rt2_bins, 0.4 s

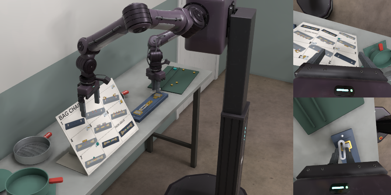R 377 -172 61, 0 0 -100, -92 40 0, 21. L 434 463 288, 0 0 -100, 0 100 0, 110. Base. Camera -409 1855 1259, 33 -80 -50, -93 -38 -2

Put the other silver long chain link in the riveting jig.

0 124 164 127 128 129 167 255 128 128 128 128 128 128 0 128 128 128
